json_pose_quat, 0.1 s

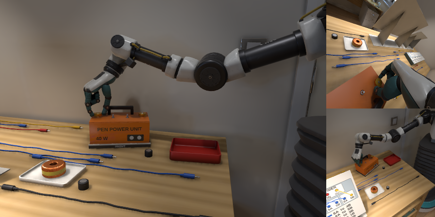R 636 -466 927, -1 0 -100, 93 38 0, 15, tips 15 26 124, 15 67 126, 7 45 63, -9 42 57, -22 42 51. Base. Camera 539 359 1138, -15 -96 -23, -99 15 3
{"arm": {"position": [0.636, -0.466, 0.927], "rotation": [0.003, -0.558, -0.830, 0.000], "gripper": 0.015, "thumb": [0.015, 0.026, 0.124], "index": [0.015, 0.067, 0.126], "middle": [0.007, 0.045, 0.063], "ring": [-0.009, 0.042, 0.057], "little": [-0.022, 0.042, 0.051]}, "base": [0.000, 0.000, 0.000]}

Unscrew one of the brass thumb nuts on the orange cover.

{"arm": {"position": [0.636, -0.465, 0.927], "rotation": [0.000, -0.675, -0.738, -0.002], "gripper": 0.017, "thumb": [0.015, 0.025, 0.124], "index": [0.015, 0.069, 0.126], "ring": [-0.009, 0.041, 0.057]}}
